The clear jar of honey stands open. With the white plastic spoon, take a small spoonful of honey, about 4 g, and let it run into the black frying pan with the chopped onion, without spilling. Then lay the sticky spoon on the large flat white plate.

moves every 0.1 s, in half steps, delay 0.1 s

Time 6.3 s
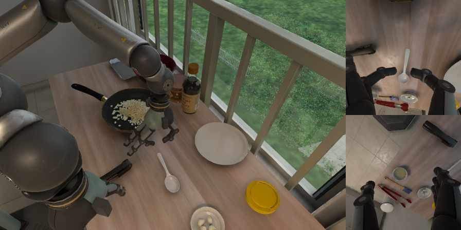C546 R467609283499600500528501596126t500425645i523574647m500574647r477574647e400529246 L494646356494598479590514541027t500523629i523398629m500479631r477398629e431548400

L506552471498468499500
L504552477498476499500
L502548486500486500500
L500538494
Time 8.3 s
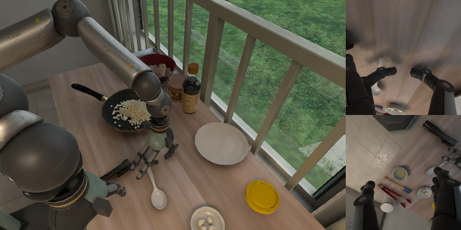C546 R468610283499600500528501596126t500425645i523574647m500574647r477574647e400530246 L496662351500598478580513559027t500523630i523398629m500479631r477398629e435557400

L473454467500506500500
L462478449500508500500
L461504447502506501500
L468524457500506500500
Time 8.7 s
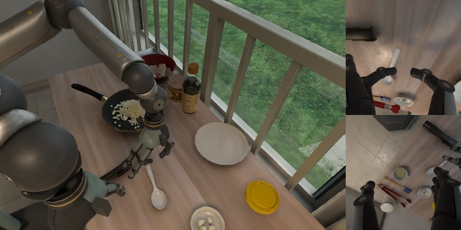C546 R467609283499600500528501596126t500425645i523574647m500574647r477574647e400529246 L491653344499597478582514556027t500523629i523398629m500479631r477398629e433552399

L481536476
L492538494
L498532499500500500500
L497524500
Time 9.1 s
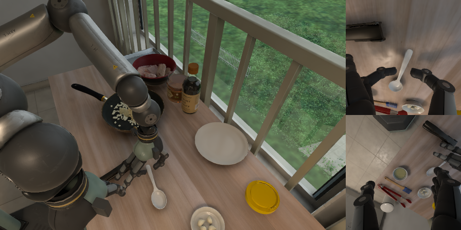C546 R467609283499600500528501596126t500425645i523574647m500574647r477574647e400529246 L487660339498598478583514554027t500523629i523398629m500479631r477398629e435554398

L498516499
L498514499
L497508500
L496504499
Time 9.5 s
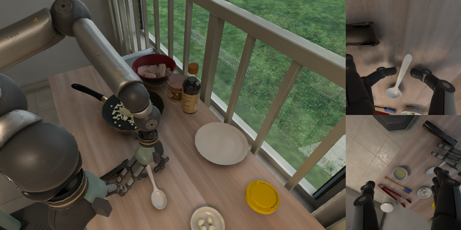C546 R467609283499600500528501596126t500425645i523574647m500574647r477574647e400529246 L487664339498598478583514554026t500523628i523398629m500479631r477398629e436556397

R498500499
Lt500501502
Lt500499502m500502500
Lt500496502m500505500
L496502499t500496501m500505500
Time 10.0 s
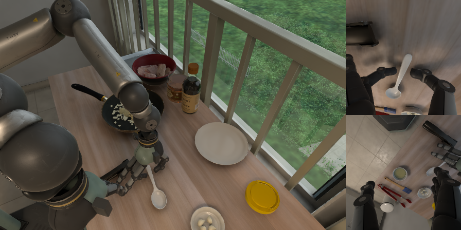C546 R467609283499600500528501596126t500425645i523574647m500574647r477574647e400530246 L487665339499598478583513554025t500522628i523398629m500480631r477398629e436556397

Lm500505500
Lt500497501m500505500
Lm500505500
Lt500497501m500505500
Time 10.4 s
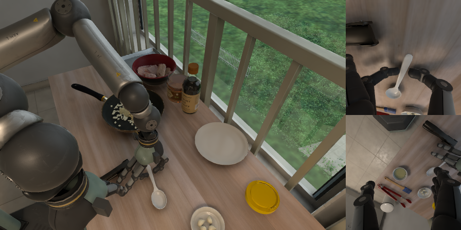C546 R467610283499600500528501596126t500425645i523574647m500574647r477574647e400530246 L487665339499598478583513554015t500518628i523398629m500486631r477398629e436556397

Lt500497501m500505500
Lt500497501m500502500
Lt500500499m500503498
Lt500499499i500504503m500505497r500504503
Li500506505r500506505
Lt500497499i500506505m500506497r500506505
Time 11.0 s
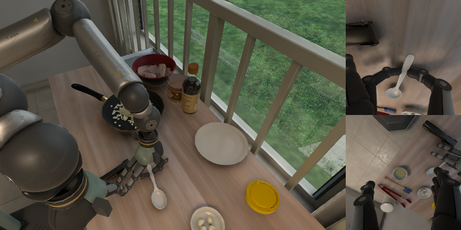C546 R467610283499600500528501596126t500425645i523574647m500574647r477574647e400529246 L487665338498598478583513554010t500517628i523398630m500489631r477398630e436556397

Li500506505m500505498r500506505
Li500506505r500506505
hold
Li500502501r500502501
